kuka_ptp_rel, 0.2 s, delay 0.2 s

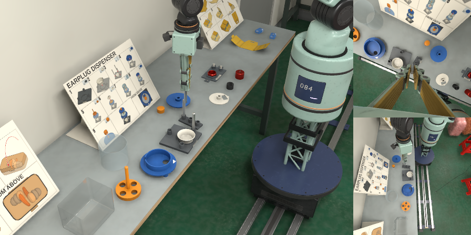R joints 33 33 112 0 35 40, 612 -376 216, 0 0 -100, -95 -30 0, 10. Torso joints 144. Base. Camera 1810 303 1141, -67 -40 -62, -52 86 0

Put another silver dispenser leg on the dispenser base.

PTP_REL {A1 -0.54, A2 3.59, A3 -2.78, A4 -0.01, A5 -0.81, A6 0.55}
GRIP(0.0)
